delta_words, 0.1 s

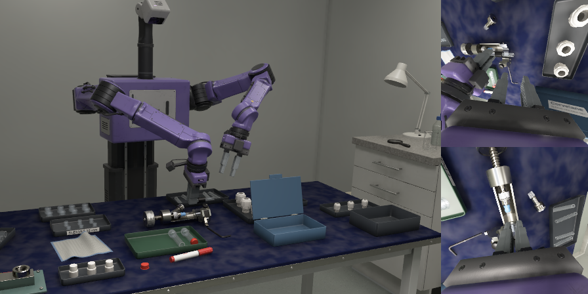R -81 499 1563, -11 96 27, -40 -29 87, 11. L 38 405 1597, -26 94 -24, 94 31 17, 30. Base. Camera 581, 1 20 98, 100 -4 0

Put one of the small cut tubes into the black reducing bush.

R right 0 close 10 L left 5 down 45 near 1 tipaway 8 ccw 8 tipright 1 B500500500
